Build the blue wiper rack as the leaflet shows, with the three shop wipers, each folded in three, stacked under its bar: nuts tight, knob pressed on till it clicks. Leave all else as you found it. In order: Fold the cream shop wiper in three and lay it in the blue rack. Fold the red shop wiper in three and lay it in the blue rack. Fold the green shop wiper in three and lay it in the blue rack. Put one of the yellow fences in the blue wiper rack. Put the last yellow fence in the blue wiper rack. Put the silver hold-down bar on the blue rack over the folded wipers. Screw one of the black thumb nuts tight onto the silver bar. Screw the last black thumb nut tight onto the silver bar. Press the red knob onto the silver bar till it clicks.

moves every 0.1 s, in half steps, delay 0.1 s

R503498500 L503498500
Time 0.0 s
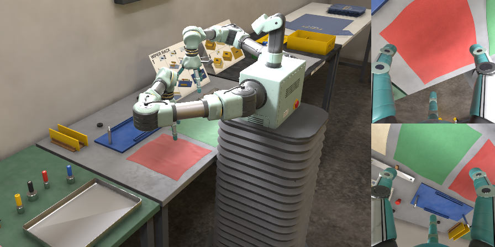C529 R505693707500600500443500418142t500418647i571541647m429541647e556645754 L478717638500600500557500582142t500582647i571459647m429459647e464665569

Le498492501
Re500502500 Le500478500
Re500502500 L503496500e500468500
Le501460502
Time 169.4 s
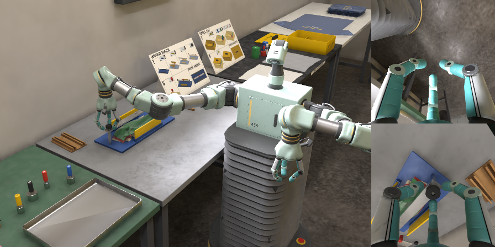C529 R410724658500600500406500534041t500471647i524514646m475514647e471686633 L586714546500600500583500444031t500523647i520488647m479488646e653669535

R503496500500366500500
R503496500500368500500
R503496500501368502500
R501498502501366502500
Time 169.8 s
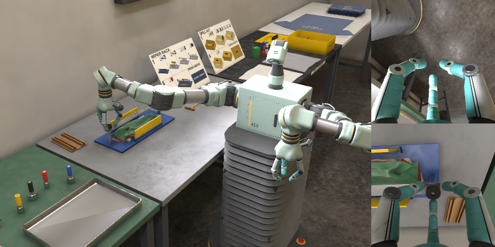C529 R410724658500600500413500451041t500471647i524514646m475514647e474676632 L586714545500600500583500444031t500523647i520488647m479488646e654669535

R501498502500364500500
R501496502500364500500
R503496500500364500500
R503496500500364500500
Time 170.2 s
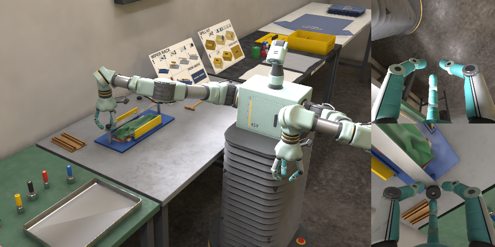C529 R410724658500600500480500402041t500471647i524514646m475514647e475668633 L586714545500600500583500444031t500523647i520488647m479488646e653669535

R503496500501362502500
R501496502501362502500
R504496502500364500500e504454529
R504496502500364500500
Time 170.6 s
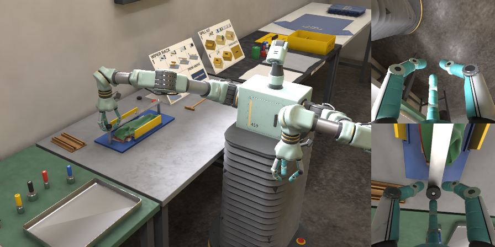C529 R410724658500600500562500422041t500471647i524514646m475514647e477659637 L586714545500600500583500444031t500523647i520488647m479488646e653669535

R503496500500364500500
R501498502501364502500
R501498502500364500500
R503496500500364500500e497466547
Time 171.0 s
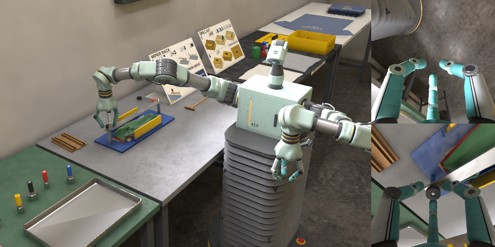C529 R410724658500600500600500497041t500471647i524514646m475514647e477651643 L586714546500600500583500444031t500523647i520488647m479488646e653669535

R501496502500364500500
R503496500500362500500t500506500i496498500m505497500
R501496502500362500500
R503496500500384500500t500506500
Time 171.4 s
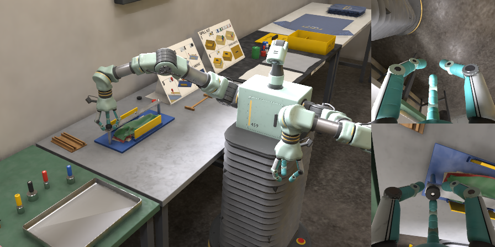C529 R410724658500600500567499574037t500474647i523513646m477513647e477644652 L586714546500600500583500444031t500523647i520488647m479488646e653669535

R501496502498430501500t500504500i496498501m504498500
Rt500503499i497498499m503498499
R503498500t500509497i490494496m510494496e498508487
R503498500500524500500t500508497i492495496
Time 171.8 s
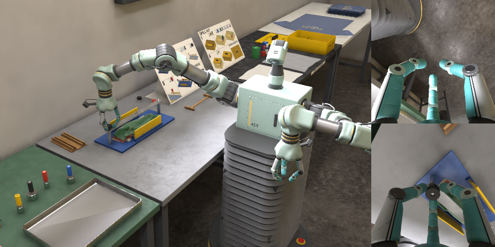C529 R410724658500600500530500595027t500479647i519511646m481511647e477642658 L586714546500600500583500444031t500523647i520488647m479488646e653669535

R503498500500572500500t500506498i495498498m507496497
R503496500500614500500t500504498i497499499m505496498
R504496502500634500500m504496498
R503496500500640500500
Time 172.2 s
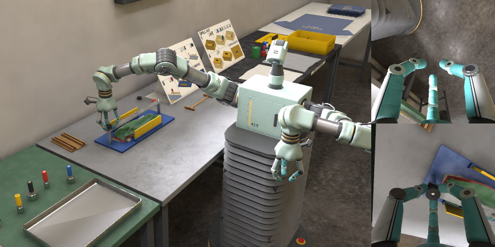C529 R410724658500600500571500570024t500480646i518510646m483511646e477644652 L586714546500600500583500444031t500523647i520488647m479488646e653669535

R503498500500640500500i496499499m504495498
R503498500500642500500t500505498i494499498m506494497
R503496500500640500500t500506498i493498498e496546461
R503496500500640500500
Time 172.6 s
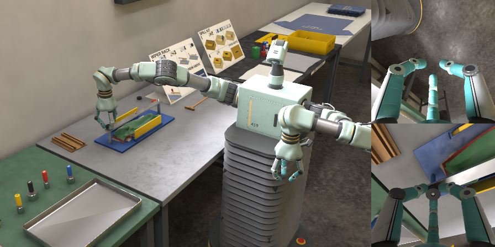C529 R410724658500600500599500489024t500480646i518510646m483511646e477652642 L586714546500600500583500444031t500523647i520488647m479488646e653669535

R501498502500640500500
R501498502500642500500t500505498i494499497m505495497
R503498500500640500500t500504499i495499498m504495498
R503498500500640500500t500503499i496500498m503495498e492552479
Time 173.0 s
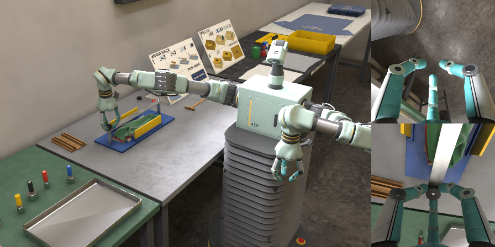C529 R410724658500600500554500416024t500480646i518510646m483511646e476660636 L586714546500600500583500444031t500523647i520488647m479488646e654669535

R501498502500640500500
R501498502500642500500t500503499i497500499m502496499
R501498502500642500500
R501498502500638500500
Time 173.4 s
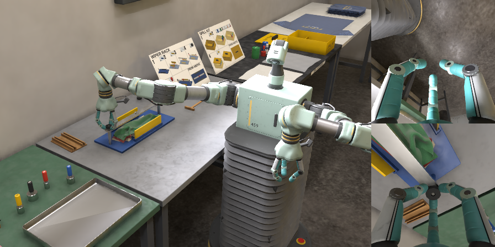C529 R410724658500600500468500405025t500480647i518510646m482511646e475670632 L586714545500600500583500444031t500523647i520488647m479488646e654669535

R501498502498634501500i497500499e489546498
R501498502498632501500t500503499i497501500m502497499
R501498502498634501500
R500498503500638500500e486546508
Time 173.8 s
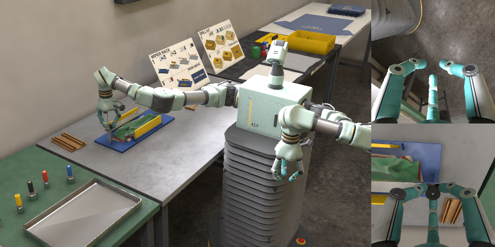C529 R410724658500600500407500462025t500480647i518510646m482511647e473679631 L586714545500600500583500444031t500523647i520488647m479488646e654669535

R501498502500640500500t500502499i498501499m501497499
R502498503500642500500i499501499m501498499
R502498503498642501500t500501499
R502498503498640501500t500502499i499500500
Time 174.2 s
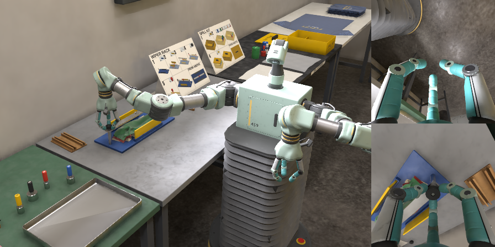C529 R410724658500600501412500548026t500479647i518511646m482511647e471687632 L586714545500600500583500444031t500523647i520488647m479488646e654669535

R501498502498640501500t500504498i496498498m504497498
R501498502500626500500t500503499i496498499m503497499
R501498502500580500500t500501500i499500500m501499500
Rt500498500i502501500m499501500
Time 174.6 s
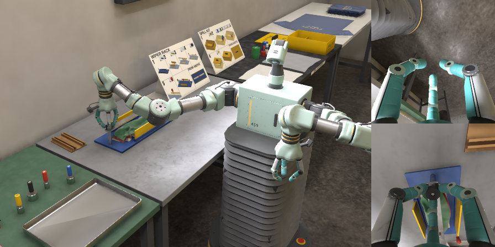C529 R410724658500600500470500595025t500479646i518511646m482510646e469695635 L586714546500600500583500444031t500523647i520488647m479488646e654669535

Rt500497500i503502500m498501500
Rt500496500i504502500m496502500
R503496500500500500500t500494500i505503500m494503500
Rt500495500
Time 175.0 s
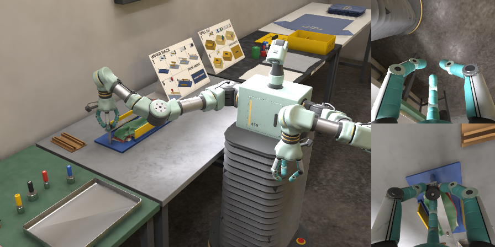C529 R410724658500600500484500599032t500476647i521513646m480512647e469695636 L586714545500600500583500444031t500523647i520488647m479488646e654669535

Ri502501501
R503496500500486500500
R503496500500440500500i501500501e507480490
R503498500500396500500
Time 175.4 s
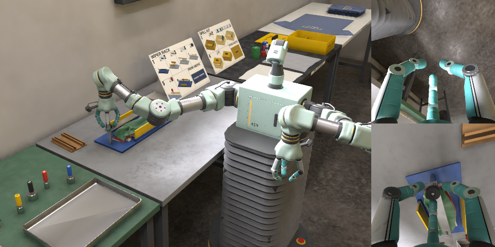C529 R410724658500600501479499598040t500472647i524514647m476514647e469695636 L586714546500600500583500444031t500523647i520488647m479488646e654669535

R503496500498368501500
R501496502500362500500
R501496502500360500500
R501498502500362500500e513450491
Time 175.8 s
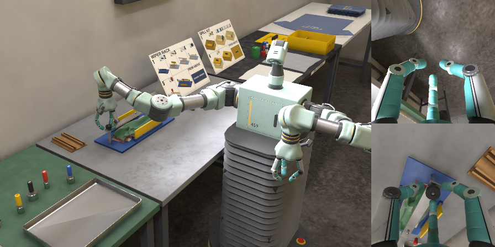C529 R410724658500600500415500552041t500472647i525514647m475514647e471688633 L586714545500600500583500444031t500523647i520488647m479488646e653669535

R503496500500366500500
R503496500500370500500
R503496500501368502500
R503496500501364502500
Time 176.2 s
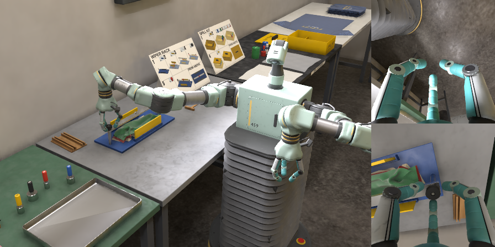C529 R410724658500600500405500470041t500472647i525514647m475514647e473679632 L586714546500600500583500444031t500523647i520488647m479488646e653669535

R503496500500362500500
R501496502500360500500
R501498502500360500500
R501498502501360502500
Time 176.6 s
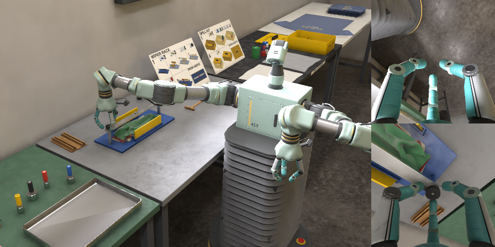C529 R410724658500600500462500407041t500472647i525514647m475514647e475670632 L586714545500600500583500444031t500523647i520488647m479488646e653669535

R503496500501360502500
R504496502501360502500
R504496502500362500500e504450529
R502496503500362500500
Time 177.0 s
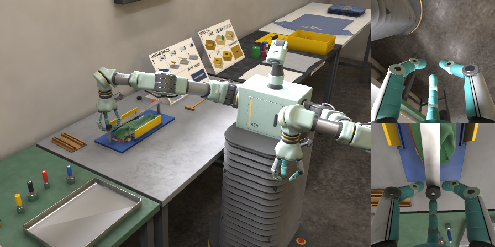C529 R410724658500600500548500412041t500472647i525514647m475514647e476661635 L586714545500600500583500444031t500523647i520488647m479488646e654669535

R501496502500360500500
R501496502501360502500
R503498500501360502500
R503496500500360500500
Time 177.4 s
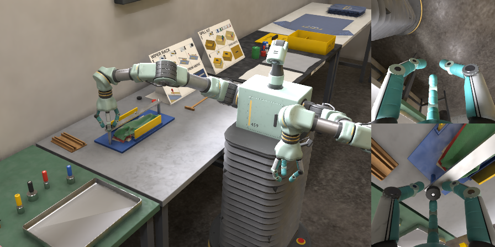C529 R410724658500600500598500482041t500472647i525514647m475514647e477652642 L586714546500600500583500444031t500523647i520488647m479488646e654669535

R503496500500360500500e496466550
R501496502500360500500t500504500i496498500m503498500
R503496500500360500500t500505500i495497500m504497500
R503498500500370500500t500505500
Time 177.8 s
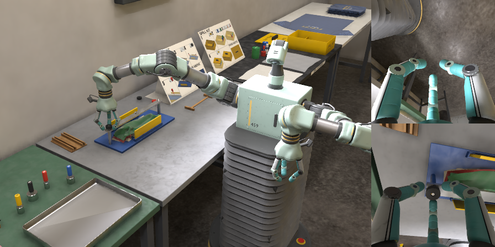C529 R410724658500600500576500565038t500473647i523513647m476514647e477645651 L586714546500600500583500444031t500523647i520488647m479488646e653669535

R503498500500410500500t500505500i495498500m504498500
R503496500500456500500t500503499i496498498m503498499
R501496502t500509496i487493494m512493495e499508491
R503496500500508500500t500511495i486492493m514492493e499510481
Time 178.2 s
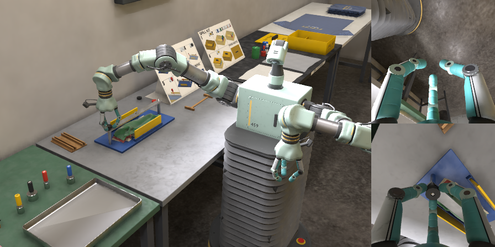C529 R410724658500600500534500594027t500478647i518511646m481511646e477642657 L586714546500600500583500444031t500523647i520488647m479488646e653669535

R503496500500552500500t500508497i490494496m510495496e501518467
R503496500498598501500t500509497i490494495m510494495
R503496500498630501500t500508497
R503496500501638502500i489496495
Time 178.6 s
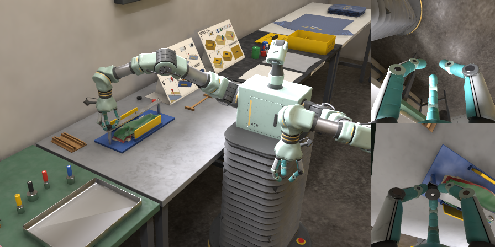C529 R410724658500600500567500575023t500480646i517509646m483511645e477644652 L586714546500600500583500444031t500523647i520488647m479488646e653669535

R503496500500640500500i488495495
R503496500500640500500t500509496i488495494m510492495
R503496500500642500500i487494494m511492494
R503496500500642500500i487495494e495548462
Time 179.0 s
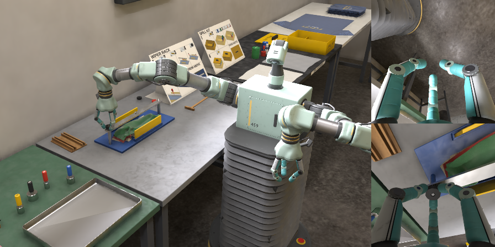C529 R410724658500600500600500495023t500480646i517509646m483510645e477651643 L586714546500600500583500444031t500523647i520488647m479488646e653669535

R502496499500640500500i488495494m510492494
R501496502500640500500
R501496502500640500500
R501496502500640500500
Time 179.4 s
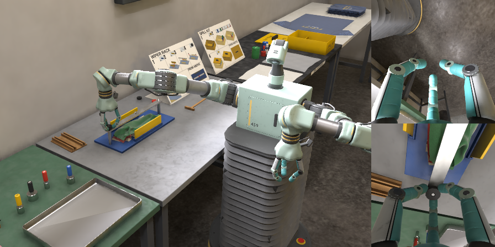C529 R410724658500600500559500419023t500480646i517509646m483510645e476660636 L586714546500600500583500444031t500523647i520488647m479488646e654669535

R501496502500640500500e493554483
R501496502500642500500
R501496502500642500500i486495494
R501496502500640500500
